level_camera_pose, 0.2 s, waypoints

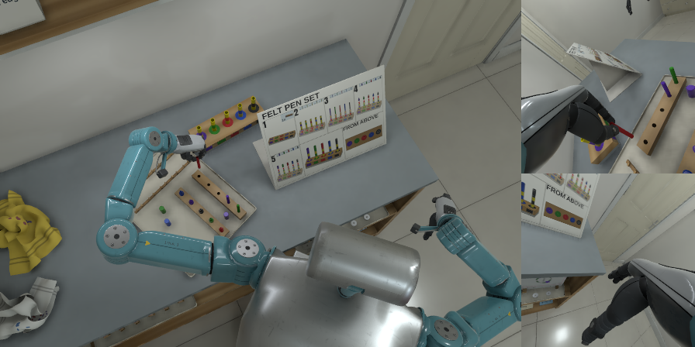R 501 1247 368, 0 100 0, 39 0 92, 96, tips 15 -12 123, 21 106 124, 4 106 125. L -191 1244 562, 4 100 2, -90 5 -44, 0, tips 15 -36 124, 16 -55 126, 7 -44 68. Base. Camera 1384, 0 93 38, 100 0 0
R625812342500600500539500592096t500500500i500500500m500500500 L452811390504600502410505456000t500500500i500500500m500500500 B500500500

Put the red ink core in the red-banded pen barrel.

L457804400504600502410505456000t501493498i501508497m500500498
